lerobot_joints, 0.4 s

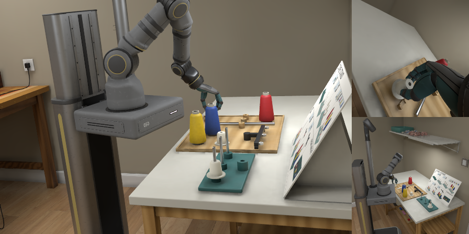R joints -25 43 55 134 -115 53 131, 190 353 812, 0 0 -100, 80 59 0, 24, tips 12 20 104, 18 57 106, 4 57 105. Torso joints 538. Base. Camera 1057 -1073 1246, -57 78 -26, 82 57 -9
{"j1.pos": -25.1, "j2.pos": 42.9, "j3.pos": 54.6, "j4.pos": 134.1, "j5.pos": -114.8, "j6.pos": 53.0, "j7.pos": 130.9, "grip.pos": 30, "thumb_x.pos": 12.4, "thumb_y.pos": 20.2, "thumb_z.pos": 104.3, "index_x.pos": 18.0, "index_y.pos": 56.7, "index_z.pos": 105.6, "middle_x.pos": 3.7, "middle_y.pos": 57.1, "middle_z.pos": 105.1, "t1.pos": 538.4, "forward.pos": 0.0, "left.pos": 0.0, "turn_left.pos": 0.0}

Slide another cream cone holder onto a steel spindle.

{"j1.pos": -5.9, "j2.pos": 28.6, "j3.pos": 58.7, "j4.pos": 136.2, "j5.pos": -107.8, "j6.pos": 37.8, "j7.pos": 118.9, "grip.pos": 11, "thumb_x.pos": 13.4, "thumb_y.pos": 32.7, "thumb_z.pos": 101.7, "index_x.pos": 17.2, "index_y.pos": 46.8, "index_z.pos": 102.6, "middle_x.pos": 3.7, "middle_y.pos": 53.1, "middle_z.pos": 103.5, "t1.pos": 538.4, "forward.pos": 0.0, "left.pos": 0.0, "turn_left.pos": 0.0}
